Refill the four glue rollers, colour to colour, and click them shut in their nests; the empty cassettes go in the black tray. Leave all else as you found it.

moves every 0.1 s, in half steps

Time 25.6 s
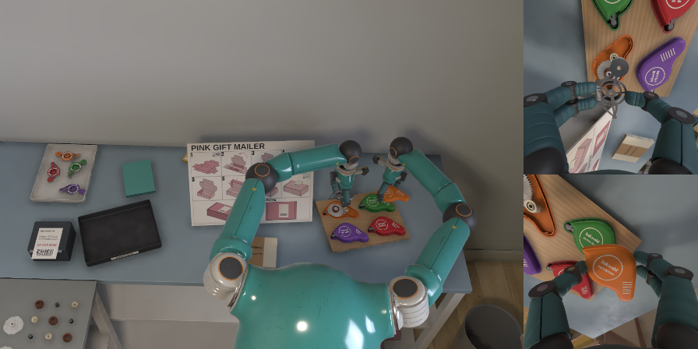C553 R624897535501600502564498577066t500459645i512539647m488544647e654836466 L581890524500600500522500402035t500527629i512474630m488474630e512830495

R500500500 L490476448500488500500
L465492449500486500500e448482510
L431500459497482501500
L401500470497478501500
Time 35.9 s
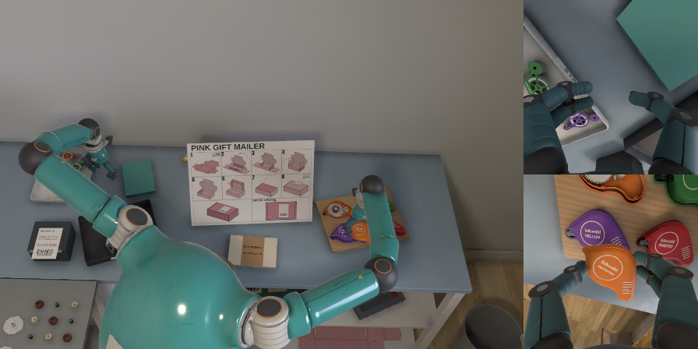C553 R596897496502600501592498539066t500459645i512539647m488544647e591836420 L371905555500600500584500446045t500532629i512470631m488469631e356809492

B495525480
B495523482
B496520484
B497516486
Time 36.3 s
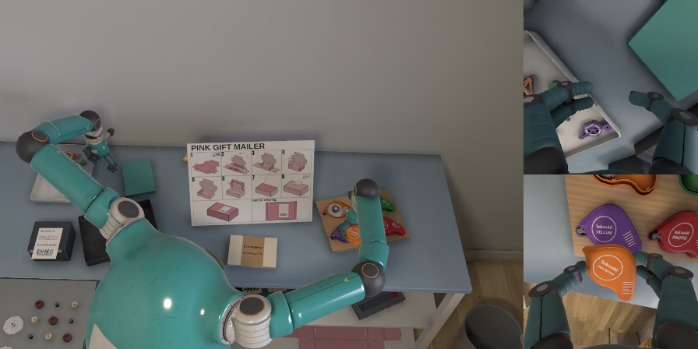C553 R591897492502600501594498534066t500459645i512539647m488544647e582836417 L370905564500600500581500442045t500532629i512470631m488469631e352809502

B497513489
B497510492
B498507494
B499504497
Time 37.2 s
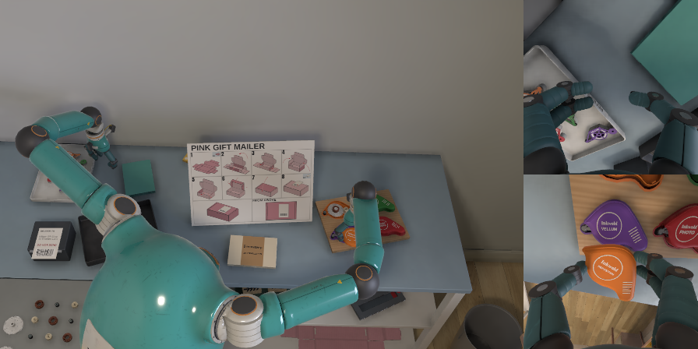C553 R589897490502600501595498531066t500459645i512539647m488544647e578836415 L370905568500600500580500439045t500532629i512470631m488469631e350809507

L500486500
L500472500500498500500
L493464501500490500500
L484466505500476500500
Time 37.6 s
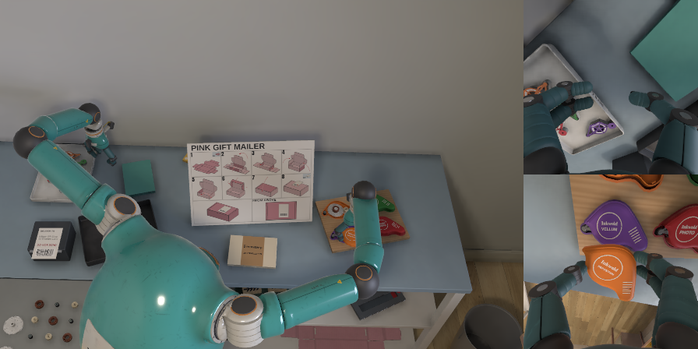C553 R589897490502600501595498531066t500459645i512539647m488544647e578836415 L370900568500600500581500442045t500532629i512470631m488469631e349808505

L470478512500456500500
L459494515498436499500
L450500520498420499500
L445502520498412499500
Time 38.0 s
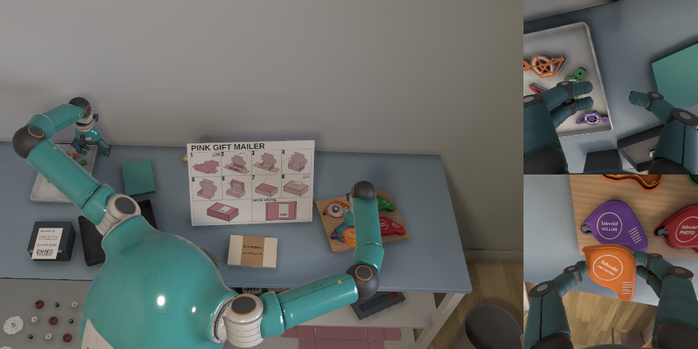C553 R589897490502600501595498531066t500459645i512539647m488544647e578836415 L363897571500600500597500476045t500532629i512470631m488469631e349807505

L443500520500408500500e501508507
L441500519499408502500
L441500519498408499500
L440502521498408499500
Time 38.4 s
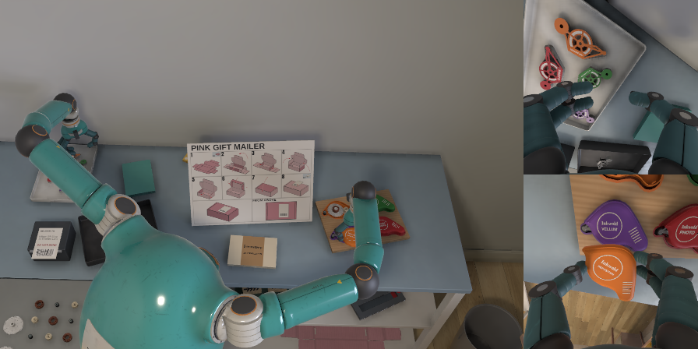C553 R589897490502600501595498531066t500459645i512539647m488544647e578836415 L348897576501600500585500552045t500532629i512470631m488469631e350808508

L440502521499408502500
L443502520499410502500
L446500518500416500500
L453504517500426500500
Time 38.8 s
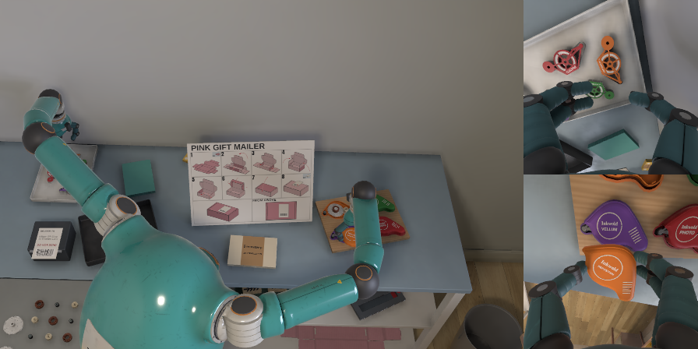C553 R589897490502600501595498531066t500459645i512539647m488544647e578836415 L336897580500600500534500594045t500532629i512470631m488469631e353811513

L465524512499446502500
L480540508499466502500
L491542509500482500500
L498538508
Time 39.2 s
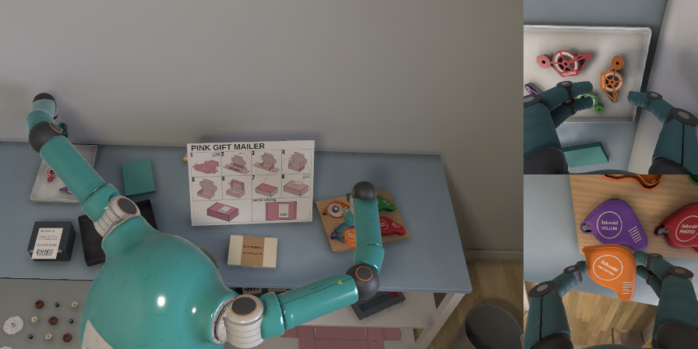C553 R589897490501600501595498531066t500459645i512539647m488544647e578836415 L330903581500600501504499600044t500530629i512470631m488469631e355815517

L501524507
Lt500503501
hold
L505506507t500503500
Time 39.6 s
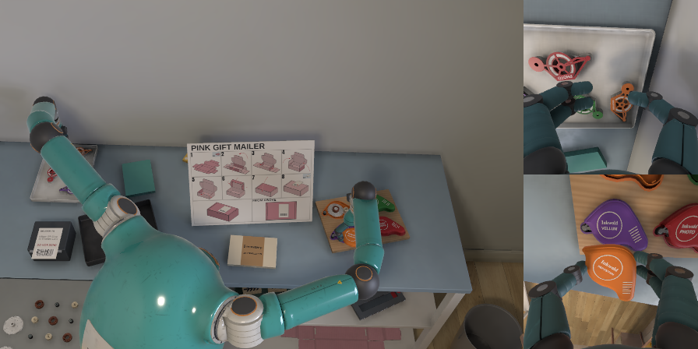C553 R589897490502600501595498531066t500459645i512539647m488544647e578836415 L330906581500600502504498600044t500531630i512470631m488469631e355816518

Lt500503500
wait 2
L513508505494502499500
L522512500489502499500t500503499
L538516490485504499500
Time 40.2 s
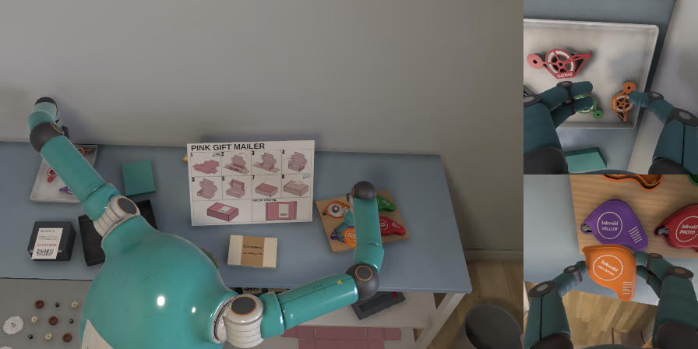C553 R589897490502600501595498531066t500459645i512539647m488544647e578836415 L331907581500600500503500600046t500533630i512470631m488469631e355816518

L548518484484504501500
L541516480486502502500
L529512483488502501500t500498500
L516510490
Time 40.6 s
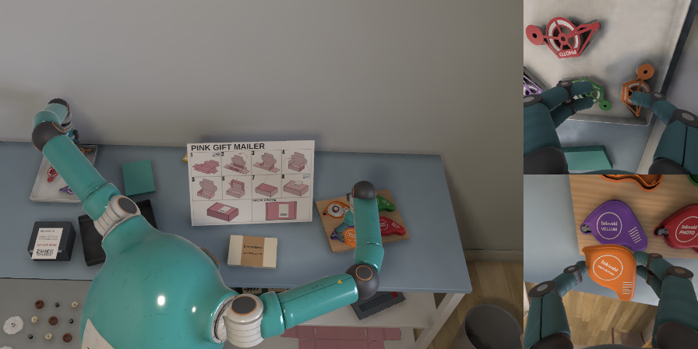C553 R589897490502600501595498531066t500459645i512539647m488544647e578836415 L339910577499600492504508600048t500535629i512470631m488469631e356816519

L507512499
L500508500
hold
hold
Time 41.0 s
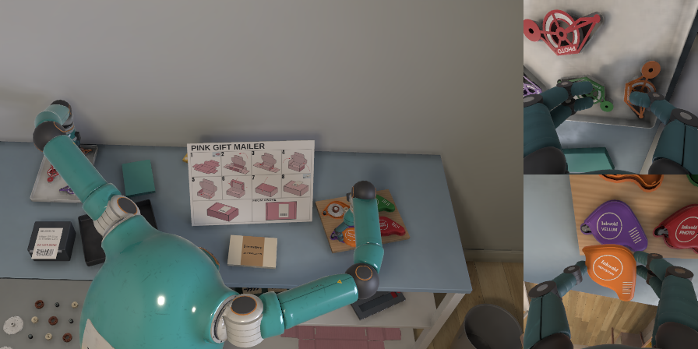C553 R589897490502600501595498531066t500459645i512539647m488544647e578836415 L340912577499599490505510599046t500533629i512470631m488469631e357817520

hold
L500502500
L502504501
L502506501
L500506500
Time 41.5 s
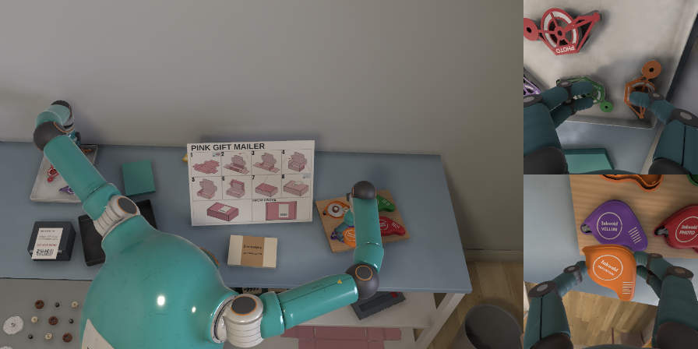C553 R589897490502600501595498531066t500459645i512539647m488544647e578836415 L341913577499599490505510599046t500533629i512470631m488469631e357817520

L498506499
L500506500
L500500500
Lt500500501
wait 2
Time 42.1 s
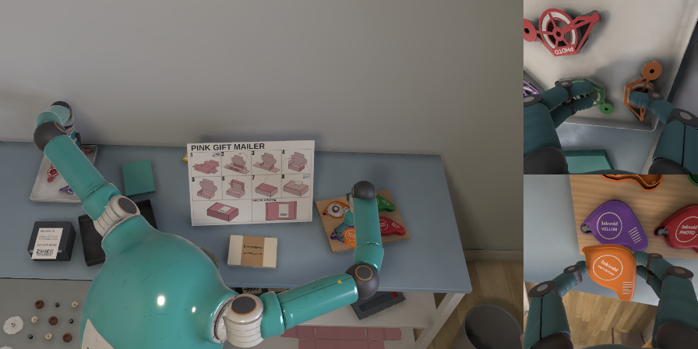C553 R589897490502600501595498531066t500459645i512539647m488544647e578836415 L340913577499599490505510599045t500532629i512470631m488469631e357818520

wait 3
L501502498
L495502493
L484502487
L475502483
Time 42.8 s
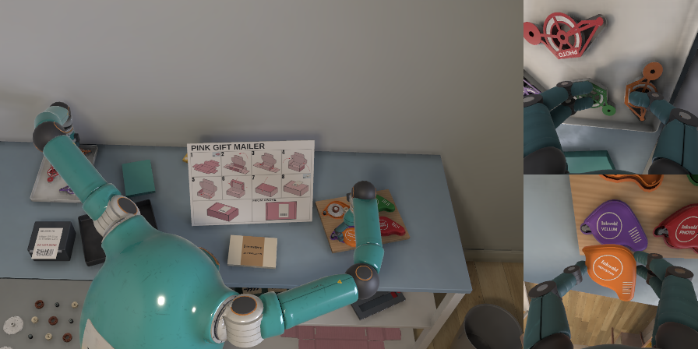C553 R589897490502600501595498531066t500459645i512539647m488544647e578836415 L339913576499599490505510599045t500532629i512470631m488469631e356817519

L472502479t500500501
L471502477
L473502478
L478504482
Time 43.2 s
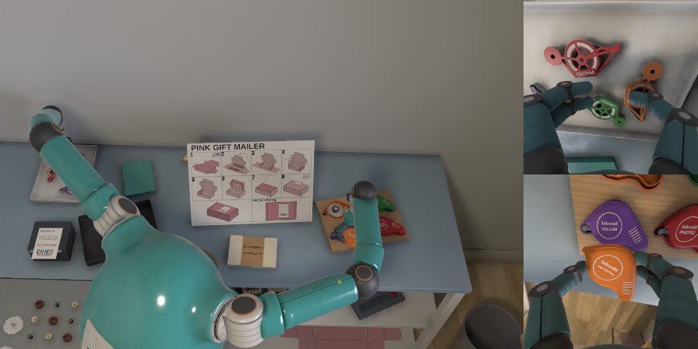C553 R589897490502600501595498531066t500459645i512539647m488544647e578836415 L333913571499600490505510599045t500532629i512470631m488469631e355815517

L480502486
L490494493t500501501
L497484505503498499500
L503480529507496499500
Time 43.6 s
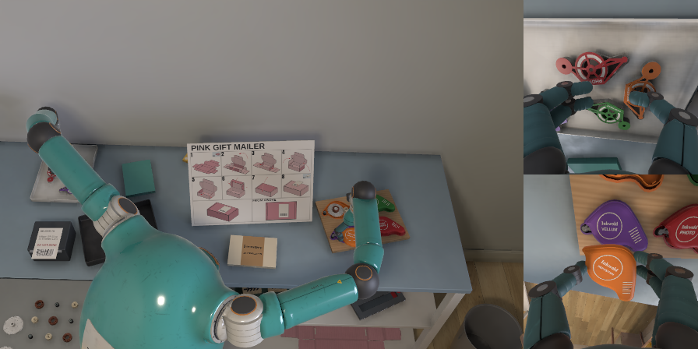C553 R589897490502600501595498531066t500459645i512539647m488544647e578836415 L330912569499600490505510599045t500532630i512470631m488469631e354814516

L506482546512494499500t500500499
L506488541512494499500
L503490530509494500500
L501494516506496501500
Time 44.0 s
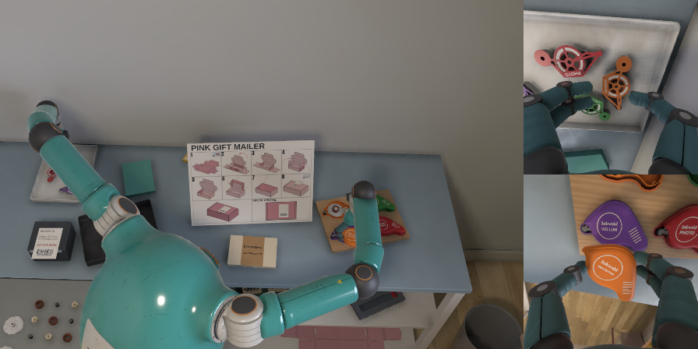C553 R589897490502600501595498531066t500459645i512539647m488544647e578836415 L332909578500600499500501600046t500532629i512470631m488469631e355815517

hold
hold
hold
hold
L500508500500502500500
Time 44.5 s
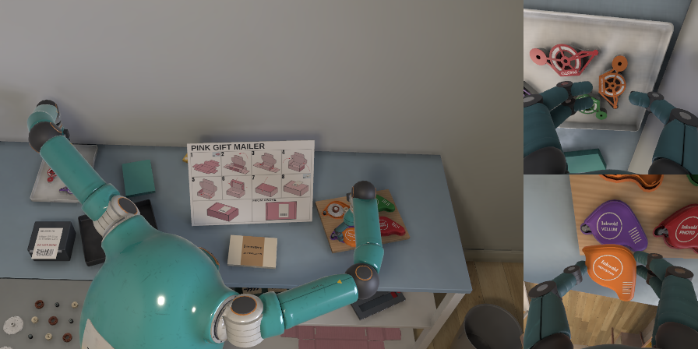C553 R589897490502600501595498531066t500459645i512539647m488544647e578836415 L332909578500600500500500600046t500532629i512470631m488469631e355815517

L501516503
L501522503500502500500
L501524503
L502522501
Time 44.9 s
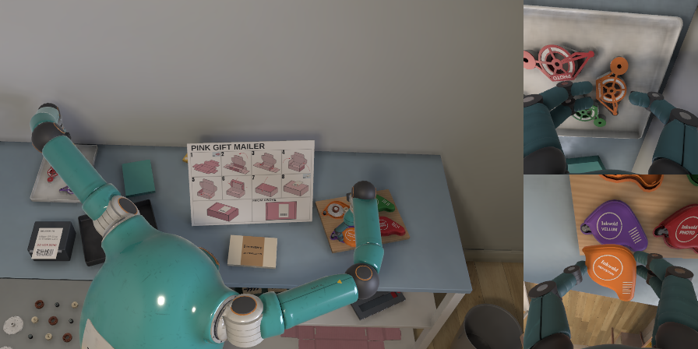C553 R589897490502600501595498531066t500459645i512539647m488544647e578836415 L332913579500600500501500600046t500532629i512470631m488469631e356817519

L500516500
L500508500
hold
hold
Lt500493500i500505500m500505500
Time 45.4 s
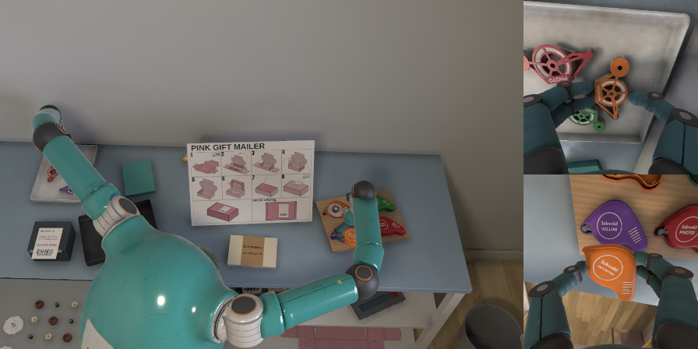C553 R589897490502600501595498531066t500459645i512539647m488544647e578836415 L332915579500600500501500600046t500532629i512470631m488469631e356818520

hold
Li500505500m500505500
Lt500501500i500501500m500501500
Lt500499499i500502499m500502499
Lt500498499i500503499
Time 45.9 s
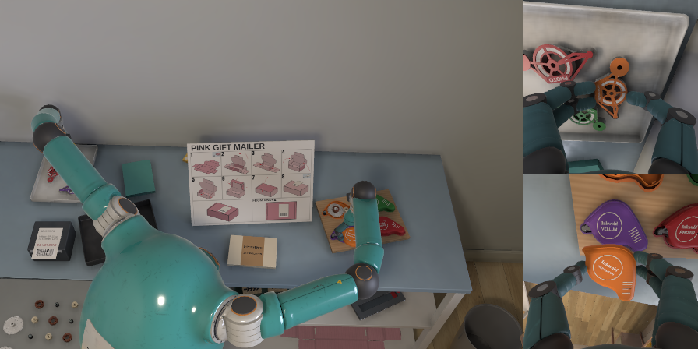C553 R589897490502600501595498531066t500459645i512539647m488544647e578836415 L332915579500600500501500600038t500528630i512473631m488473631e356818520

L500494500t500497499m500503499
L500482500t500497499
L500460500t500497499i500503499m500503499
L500436500t500496499
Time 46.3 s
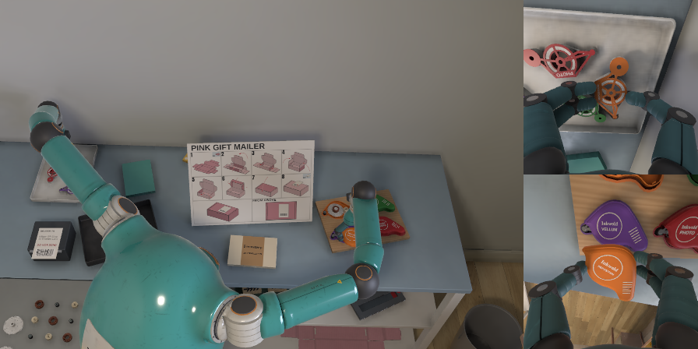C553 R589897490502600501595498531066t500459645i512539647m488544647e578836415 L332910579500600500501500600036t500527629i512474631m488474630e355816518

L498410499t500495498i500504499m500504499
L500388500
L500376500498502499500t500494498i500505499m500505499
L500374500i500505498e489476468
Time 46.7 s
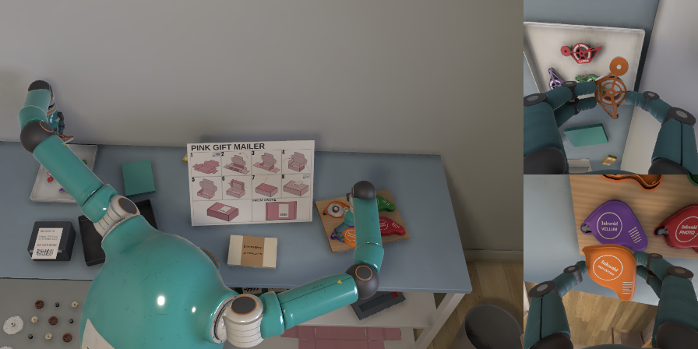C553 R589897490502600501595498531066t500459645i512539647m488544647e578836415 L332883579500600500502500600036t500527630i512474631m488474631e353807511

L498374499m500506498
L498374499
L498374499500500500500
L500376500
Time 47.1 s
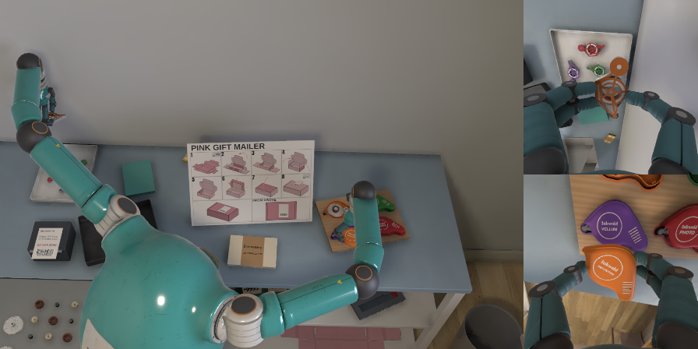C553 R589897490502600501595498531066t500459645i512539647m488544647e578836415 L332859579500600500501500600036t500527630i512474631m488474631e352803507

L508392497500506500500
L524418492500516500500
L551448483500530500500
L581476469500546500500
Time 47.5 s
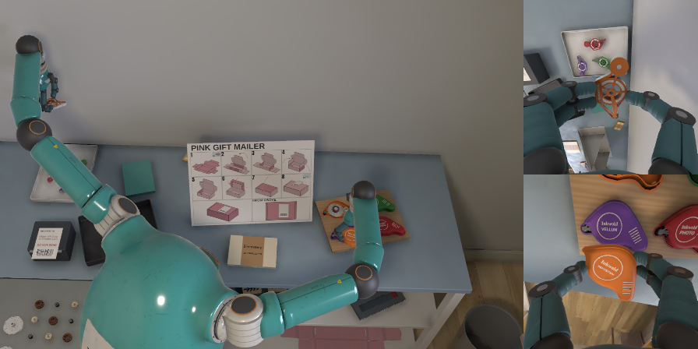C553 R589897490502600501595498531066t500459645i512539647m488544647e578836415 L340839576500600500518500598036t500527630i512474631m488474631e354800506

L603492460500558500500
L614500457498566499500
L620502457499568497500
L621502456499570497500
